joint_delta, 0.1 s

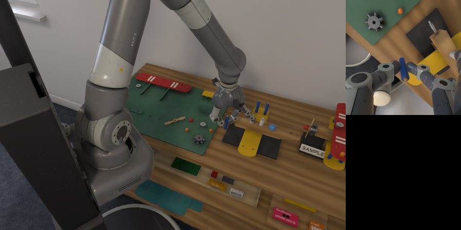R joints -23 24 -27 124 10 36 -14, 521 -12 930, 9 -2 -100, 97 -22 9, 7, tips 0 -17 175, 30 100 174, 0 14 178, -30 101 174. Torso joints 773. Base. Camera -50 -518 1636, 40 63 -67, 84 -55 -2

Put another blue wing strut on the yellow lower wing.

R546536486458526513490493t500511496i500500500m500483493r500506496
